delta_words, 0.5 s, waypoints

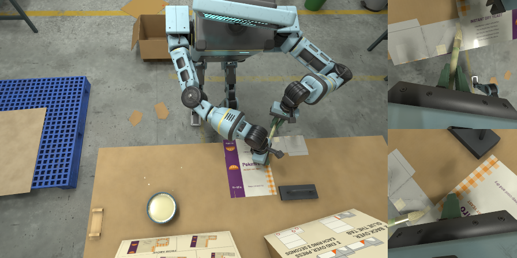R 367 903 269, 47 85 -23, -43 -1 -90, 0. L 419 865 436, -9 97 -23, -94 0 35, 14. Base. Camera 1679, 4 90 43, 100 -4 0

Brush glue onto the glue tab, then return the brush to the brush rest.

R down 3 tipaway 0 L right 12 up 23 near 22 tipaway 1 tipright 1 close 14 B500500500
